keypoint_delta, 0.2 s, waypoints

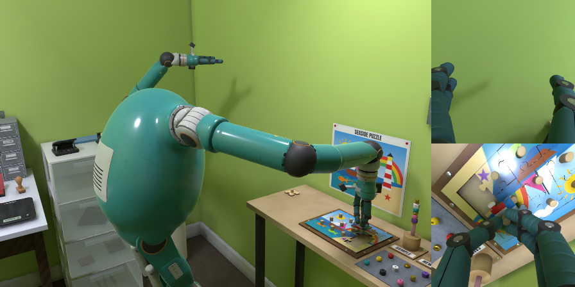R 456 588 1056, -1 100 0, 11 0 99, 1, tips 0 -9 146, 12 10 147, -12 10 147. L -2 117 1793, 96 7 25, 26 -2 -97, 126, tips 0 75 145, 12 -74 147, -12 -74 147. Base. Camera 650, -1 28 96, 100 3 0

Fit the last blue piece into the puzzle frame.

R503505479500500505499500496t500503499i500498499m500498499 L500500500500500500500500500 B500500500
